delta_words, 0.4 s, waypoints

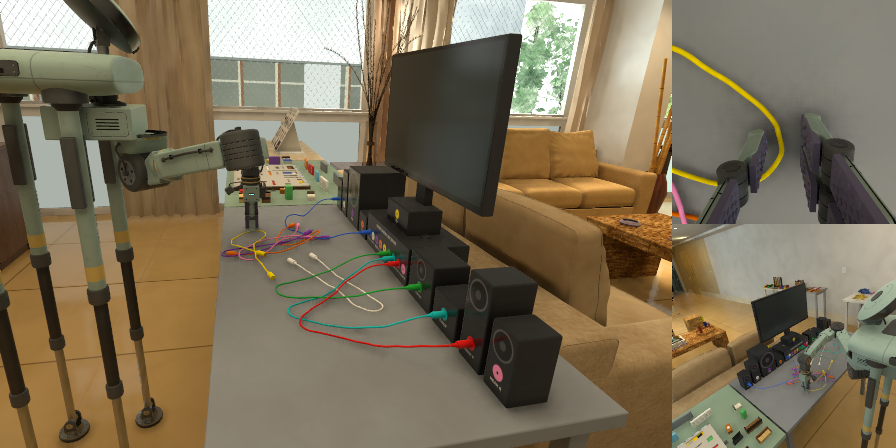R -274 462 1349, 0 100 0, -23 0 97, 26. Base. Camera 487, 1 32 95, 100 -4 0

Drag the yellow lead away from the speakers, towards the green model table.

R right 1 up 20 near 3 tipaway 0 open 1 B500500500
